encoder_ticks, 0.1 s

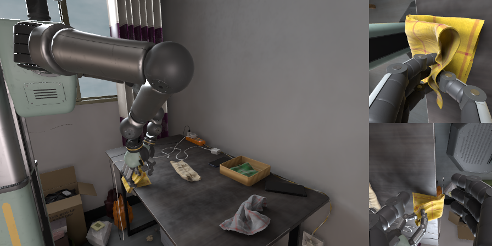R joints 80 51 -123 136 -41 -36 -32, 310 -129 864, 13 29 -95, -98 -11 -17, 60, tips 0 -39 145, 23 38 147, 0 38 147, -23 37 147. L joints 79 13 -124 89 -60 14 -17, 345 81 786, -43 2 -90, 90 -5 -43, 0, tips 0 12 145, 23 3 146, 0 -6 149, -23 3 145. Torso joints 814. Base. Camera 147 -872 1255, 43 87 -23, 89 -45 -4
2953,2623,646,3594,1584,1637,1688,60,0,-39,145,23,38,147,0,38,147,-23,37,147,2946,2197,633,3065,1366,2207,1856,0,0,12,145,23,3,146,0,-6,149,-23,3,145,814,0,0,2048

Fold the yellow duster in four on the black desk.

2953,2623,646,3594,1584,1637,1688,60,0,-40,145,23,38,147,0,38,147,-23,38,147,2937,2186,627,3036,1369,2213,1843,0,0,4,142,23,2,146,0,3,145,-23,4,145,814,0,0,2048
